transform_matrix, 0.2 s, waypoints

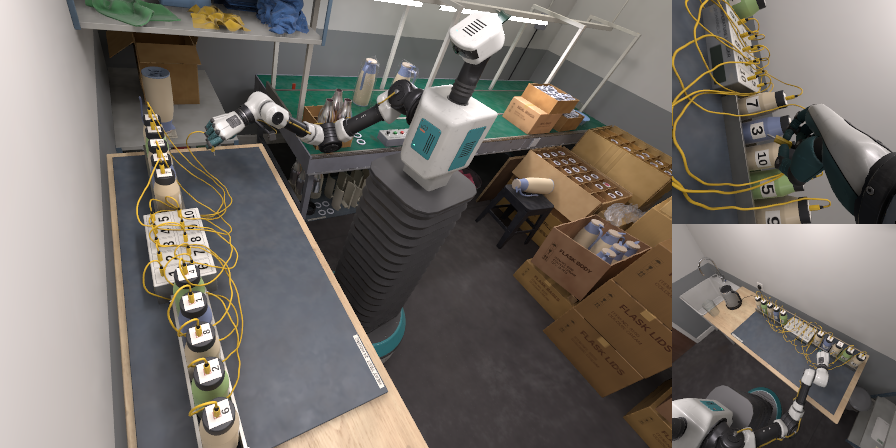R 622 -401 197, 59 -30 -75, 73 59 33, 0, tips 18 38 105, 18 60 107, 6 45 62, -10 43 56, -22 42 51. Base. Camera 962 549 870, -54 -49 -68, -79 57 21
matrix: -0.343 0.733 0.587 0.622 0.746 0.592 -0.304 -0.401 -0.570 0.334 -0.750 0.197; gripper: 0.000; thumb: 0.018 0.038 0.105; index: 0.018 0.060 0.107; middle: 0.006 0.045 0.062; ring: -0.010 0.043 0.056; little: -0.022 0.042 0.051
base: 0.000 0.000 0.000

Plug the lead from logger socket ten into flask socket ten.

matrix: -0.382 0.625 0.681 0.633 0.577 0.737 -0.352 -0.400 -0.722 0.259 -0.642 0.223; thumb: 0.019 0.044 0.103; index: 0.019 0.053 0.105; middle: 0.006 0.045 0.063; little: -0.021 0.041 0.051
